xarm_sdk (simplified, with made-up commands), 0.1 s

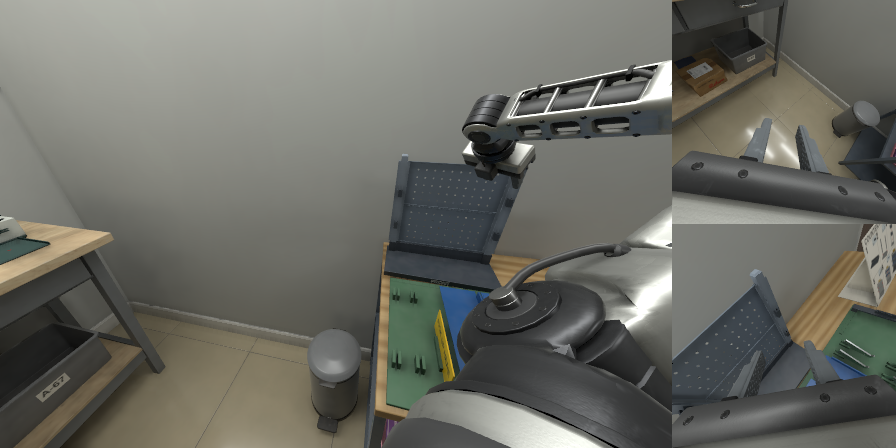R 157 -706 369, -15 -77 -61, -97 25 -7, 55. L 394 391 124, 67 -32 -67, -43 -90 0, 35. Base. Head -48 28. Camera 102 -68 520, 59 -66 -47, -74 -67 0
right.set_servo_cartesian([157.5, -705.9, 369.2, -173.5, -51.8, -109.4])
right.set_gripper_position(424)
left.set_servo_cartesian([393.9, 391.2, 124.2, 179.8, -48.0, -25.1])
left.set_gripper_position(268)
base.move(0.0, 0.0, 0.0)
head.move(-47.9, 28.0)

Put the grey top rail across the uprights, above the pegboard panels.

right.set_servo_cartesian([157.2, -705.3, 369.8, -173.5, -51.8, -109.4])
left.set_servo_cartesian([393.4, 391.4, 124.5, 179.8, -48.2, -25.1])
base.move(4.5, 0.0, -7.2)
